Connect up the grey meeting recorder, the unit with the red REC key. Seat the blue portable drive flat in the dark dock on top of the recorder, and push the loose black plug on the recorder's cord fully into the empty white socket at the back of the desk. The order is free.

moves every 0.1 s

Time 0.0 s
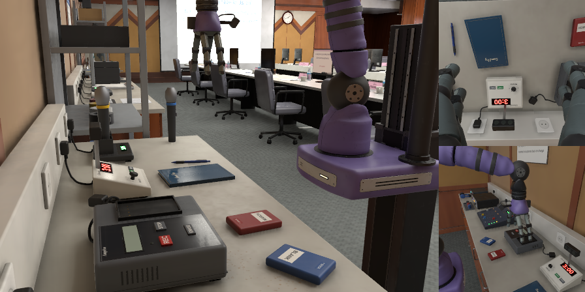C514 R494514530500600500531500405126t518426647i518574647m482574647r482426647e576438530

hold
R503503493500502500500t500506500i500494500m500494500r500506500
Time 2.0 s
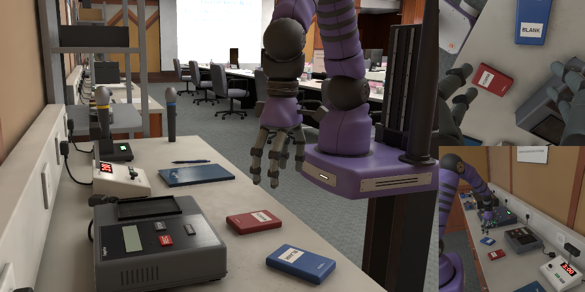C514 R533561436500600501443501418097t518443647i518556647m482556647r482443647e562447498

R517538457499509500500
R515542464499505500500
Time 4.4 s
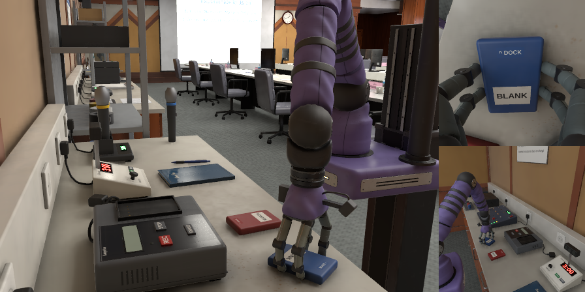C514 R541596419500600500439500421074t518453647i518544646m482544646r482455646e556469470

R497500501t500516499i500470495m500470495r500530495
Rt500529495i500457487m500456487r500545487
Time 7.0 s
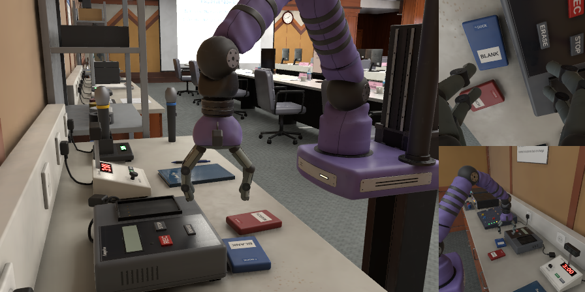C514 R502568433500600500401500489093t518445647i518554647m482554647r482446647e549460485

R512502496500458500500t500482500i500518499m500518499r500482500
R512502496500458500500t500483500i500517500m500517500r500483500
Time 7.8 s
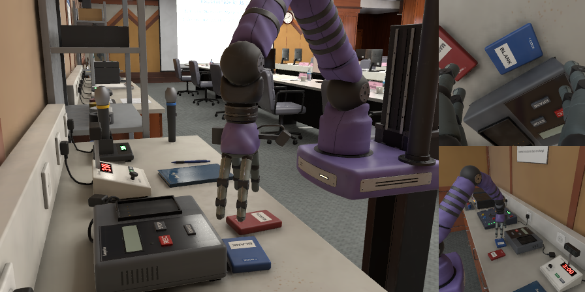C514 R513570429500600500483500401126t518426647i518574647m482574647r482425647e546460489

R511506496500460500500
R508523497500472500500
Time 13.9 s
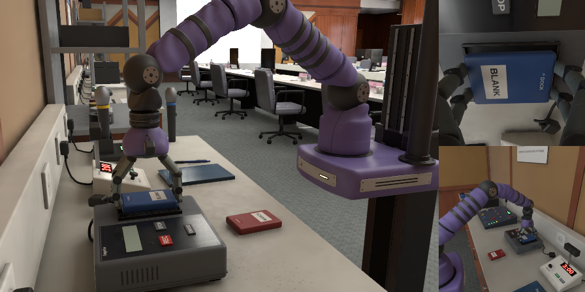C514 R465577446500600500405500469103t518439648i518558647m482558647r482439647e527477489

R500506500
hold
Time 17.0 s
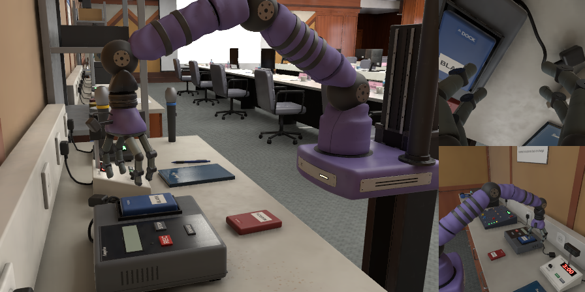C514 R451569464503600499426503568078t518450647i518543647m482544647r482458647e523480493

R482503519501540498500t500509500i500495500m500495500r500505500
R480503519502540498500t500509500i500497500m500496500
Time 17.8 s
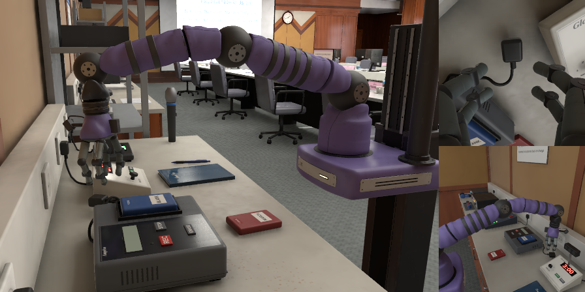C514 R433575480507600498526500597057t518463647i518536647m482536647r482464647e509501499

hold
hold
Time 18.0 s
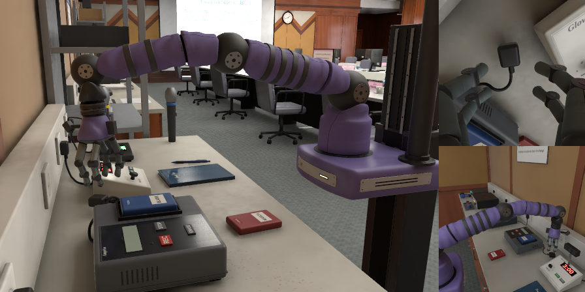C514 R432576481507600498530499596058t518463646i518537647m482537647r482464647e508504499

hold
R500509499500496503500
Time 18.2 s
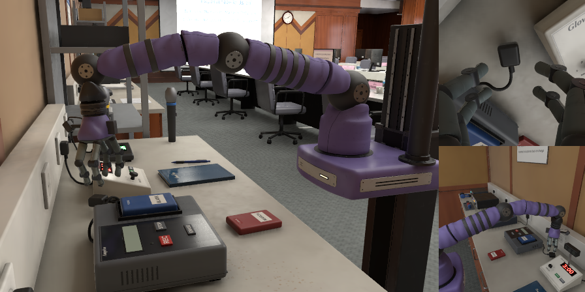C514 R432576481507600498529500596058t518463646i518537647m482537647r482464647e508503499

R500519499500494505500
R501523499501495505500
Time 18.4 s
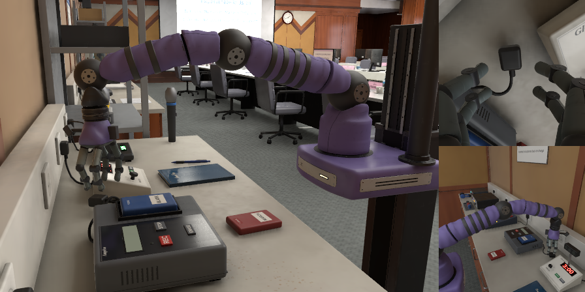C514 R432580481503600498525501597058t518463646i518537647m482537647r482463647e509501498

R501522501501497503500
R500519500500498501500
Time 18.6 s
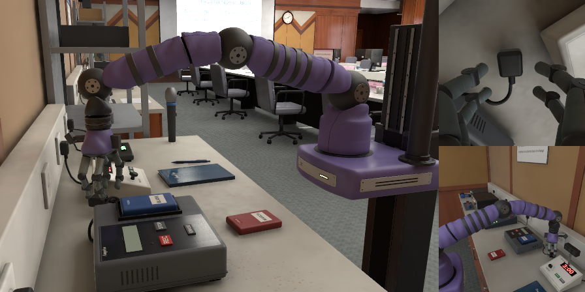C514 R432585481501600499523500597058t518463646i518537647m482537647r482463647e510501496

R500517500
R500511500
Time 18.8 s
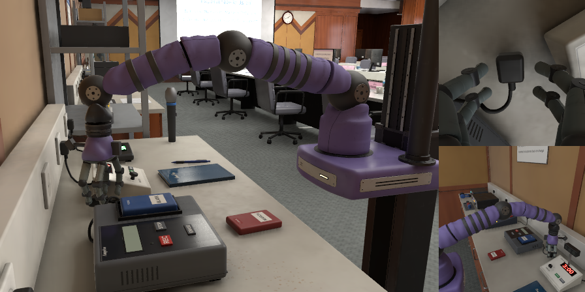C514 R432589481501600499522501598058t518463646i518537647m482537647r482463647e509503496

hold
hold
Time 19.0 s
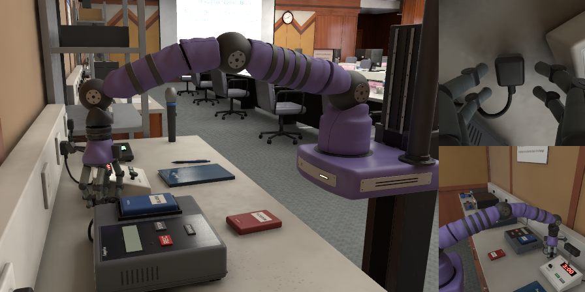C514 R432590481501600499522501598058t518463646i518537647m482537647r482463647e509503496

hold
Rt500503500i500497500m500497500r500503500
Rt500508500i500492500m500492500r500508500
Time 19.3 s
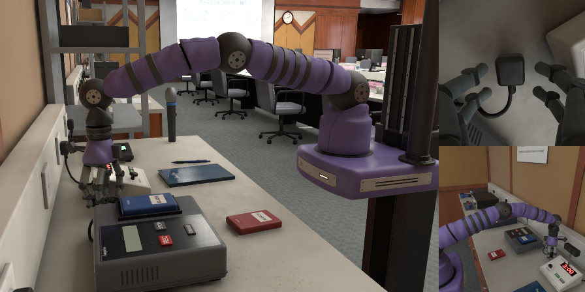C514 R432590481501600499522501598057t518464646i518536647m482536647r482464647e509503496

Rt500512500i500488500m500488500r500512500
Rt500512500i500488500m500488500r500512500
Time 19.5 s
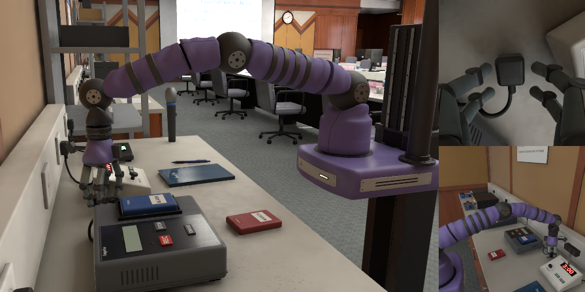C514 R432590481501600499522501598044t518470647i518530647m482530647r482470647e509503496

Rt500512500i500488500m500488500r500512500
Rt500511500i500488500m500488500r500512500
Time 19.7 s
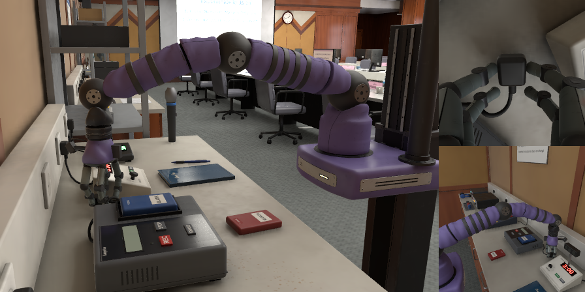C514 R432590481501600499522501598033t518476647i518525647m482523647r482477647e509503496

Rt500514494i500478491m500480492r500520492
Rt500528485i500458476m500464478r500536478
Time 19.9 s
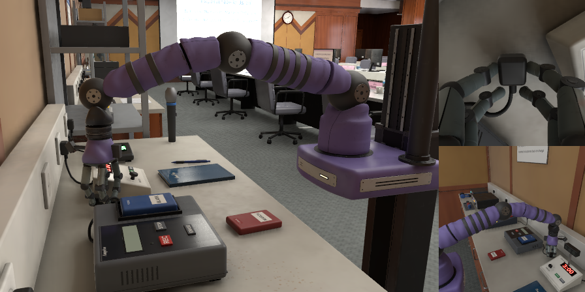C514 R432590481501600499522501598031t518478648i518524648m482514645r482486645e509503496

R501498500500500501500t500538475i500446460m500458466r500542466
R500487499499498505500t500543474i500445459m500464471r500536471
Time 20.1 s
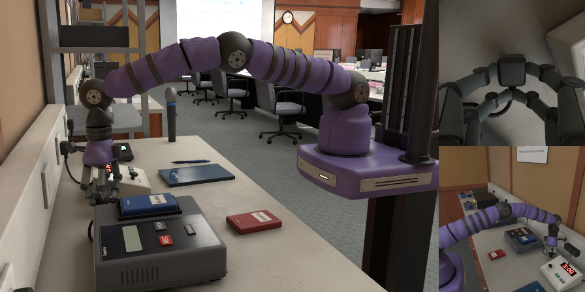C514 R432590481501600499522501598029t518478646i518523646m482506641r482494641e510502496

R500476498498496510500t500542475i500445460m500464472
R500478496498491517500
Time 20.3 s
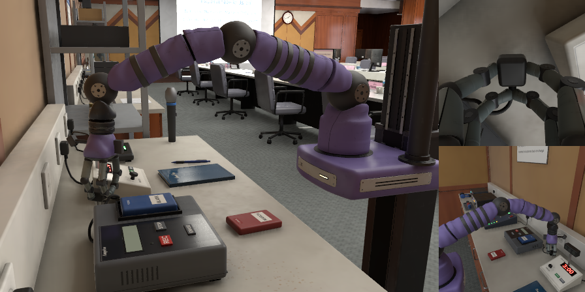C514 R431585480493600497519504598028t518478646i518523646m482506641r482494641e513495495

R499486494498487523500r500536471
R499491493499485526500
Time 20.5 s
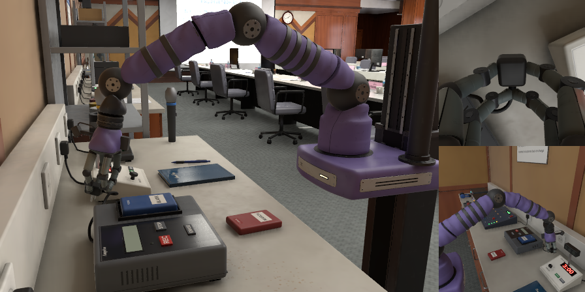C514 R431582479477597494508508599028t518478646i518523646m482506641r482494642e519484494

R499494494499485526500
R499496494500485526500
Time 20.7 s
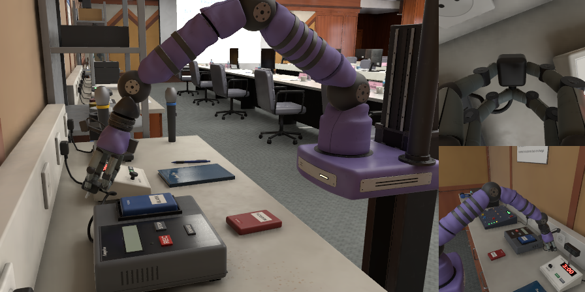C514 R430581477459591489495510599028t518478646i518523646m482506641r482494642e523477496

R498497494500486526500
R498499493498489527500
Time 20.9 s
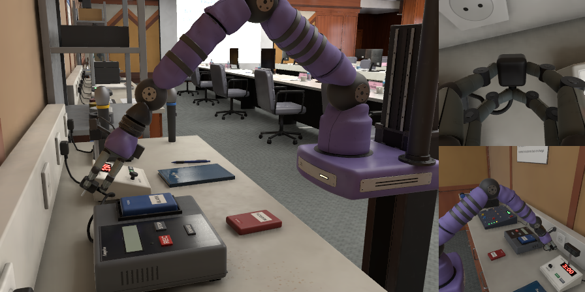C514 R429580475444581484482507598028t518478646i518523646m482506642r482494642e524473501

R496502493497492529500e485504533
R495503491495495530500
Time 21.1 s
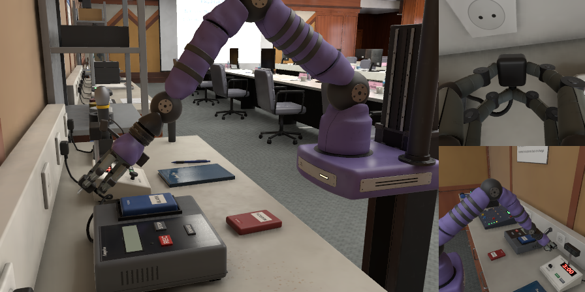C514 R428580474429567478475505597028t518478646i518523646m482506642r482494642e521473509

R495505488494497530500
R494506490493499530500
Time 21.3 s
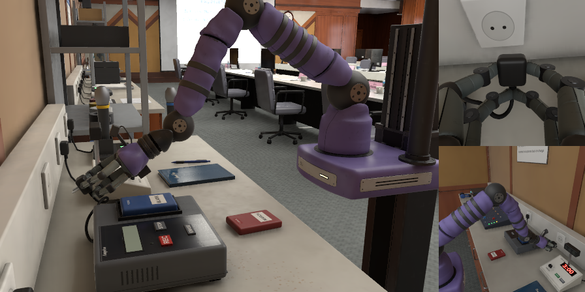C514 R427581471417549473471503596028t518478646i518523646m482506642r482495642e516479511

R494507490494499529500
R494506492495500525500
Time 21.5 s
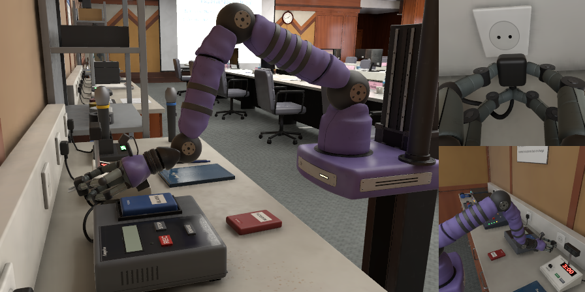C514 R426582469409529471470502595028t518478646i518523646m482506642r482495642e511488509

R495504494496500520500
R497502496498500511500
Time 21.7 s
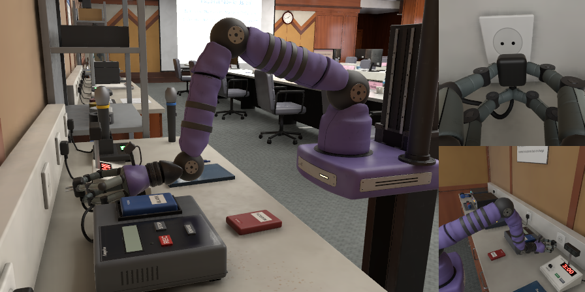C514 R425582468406514470470500595028t518478646i518523646m482506642r482495642e508496507

R499501498499500504500
hold
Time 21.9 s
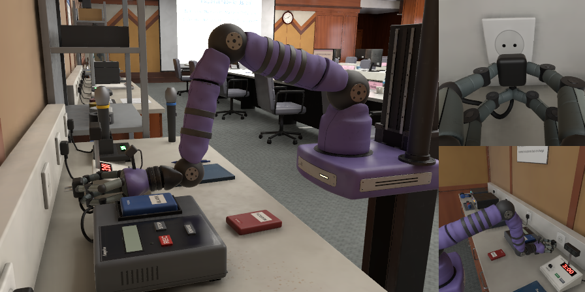C514 R424582467405511470469500595028t518478646i518523646m482506642r482495642e507498507

hold
R493495496499500502500
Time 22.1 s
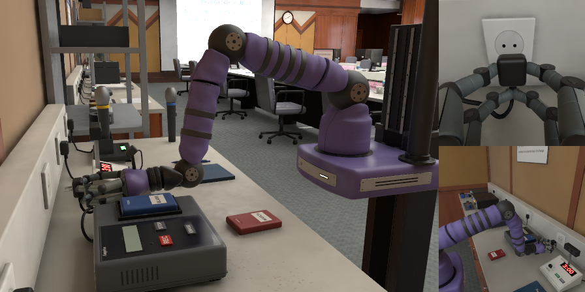C514 R424582467405510470469500595028t518478646i518523646m482506642r482495642e507498507

R487491493498499504500
R486492493
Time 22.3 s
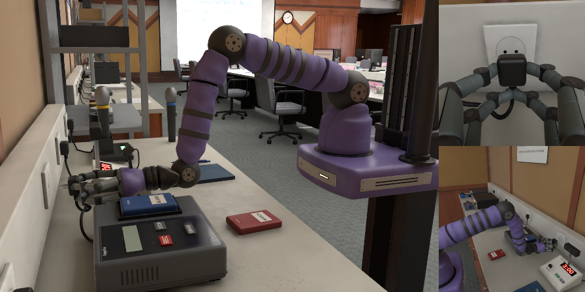C514 R421580466405507469469500595028t518478646i518523646m482506642r482495642e507499507

R488496495499500502500
R490498496
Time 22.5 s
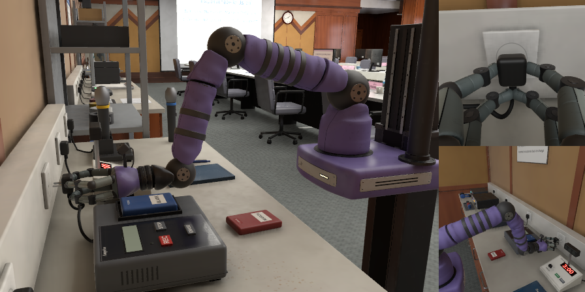C514 R419579464405506469469501595028t518478646i518523646m482506642r482495642e507500506

R491500496
R491499497
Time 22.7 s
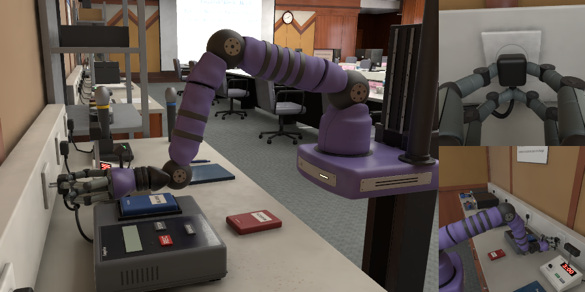C514 R417579464405505469469501595028t518478646i518523646m482506642r482495642e506502506

R492500497
R494500498
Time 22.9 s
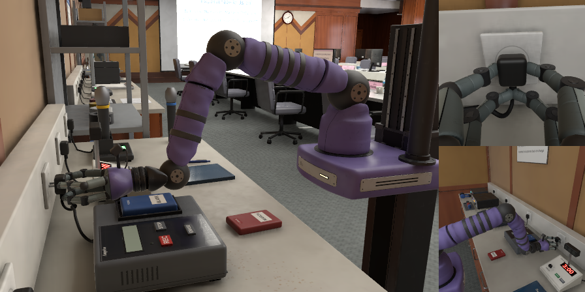C514 R415579463405505469469501595028t518479646i518523646m482506642r482495642e506502506

hold
hold
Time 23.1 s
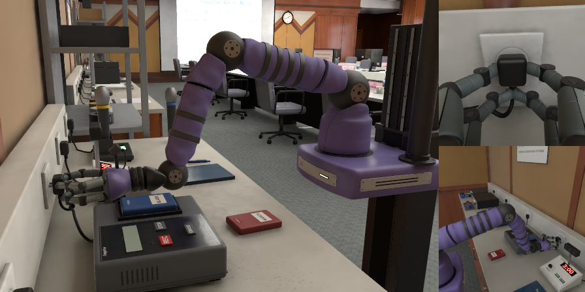C514 R415579463405505469469501595028t518479646i518523646m482506642r482495642e506503506

hold
R494500498
R490500497
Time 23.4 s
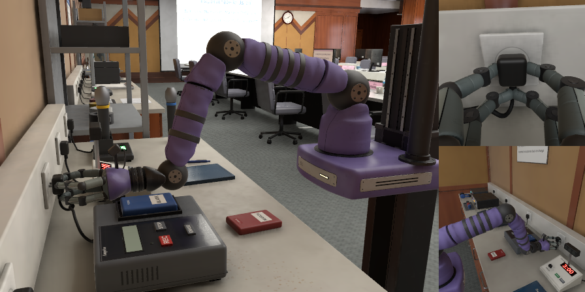C514 R414579463405505469469501595028t518479646i518523646m482506642r482495642e506503506

R489500497
R486500496
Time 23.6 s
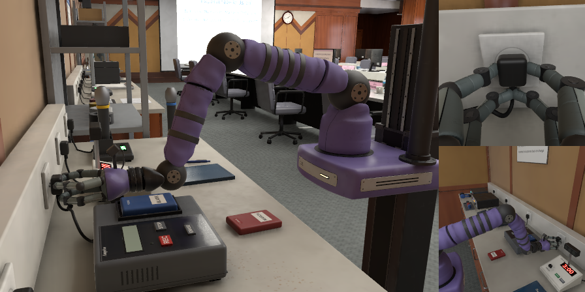C514 R414579463405505469469501595028t518479645i518523646m482506642r482495641e506504506

R485500496
R486500496
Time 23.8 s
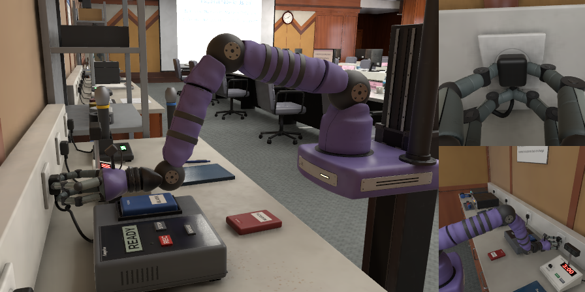C514 R413579462405505469469501595028t518479645i518523646m482506642r482495641e506504506

R485500496
R486500497
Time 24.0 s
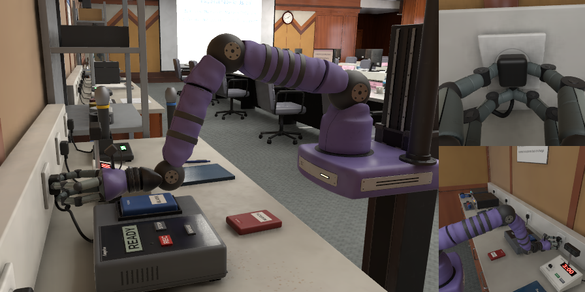C514 R412579462405505469469501595028t518479645i518523646m482506642r482495641e506504506

R490500497e501501496
R495500498
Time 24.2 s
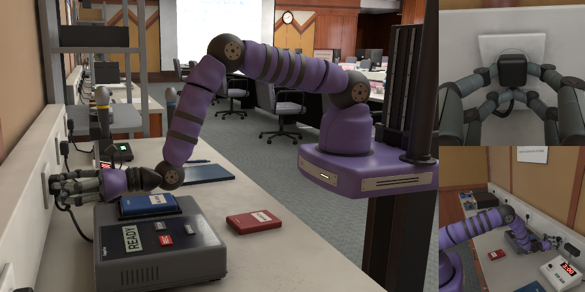C514 R413579462405505469469501595028t518479645i518523646m482506642r482495641e506504505

R498500498
R499500500
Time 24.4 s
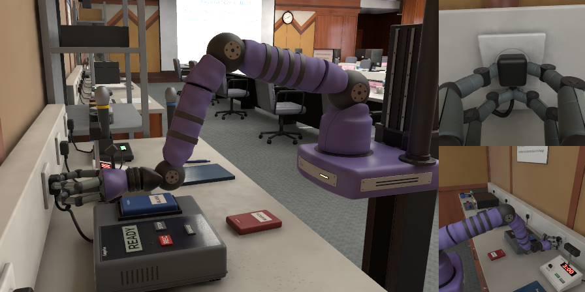C514 R413579462405505469469501595028t518479645i518523646m482506642r482495641e506503505

hold
hold
R500500500t500540477i500445462
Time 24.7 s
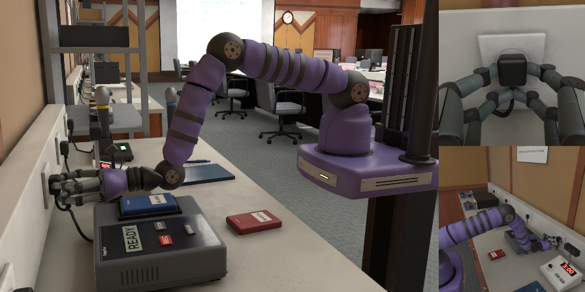C514 R413579462405505469469501595028t518479646i518523646m482506642r482495641e506503505

Rt500530486i500457476m500475484r500523484
Rt500506497i500486494m500504499r500495500
Rt500488501i500510500m500526505r500473505
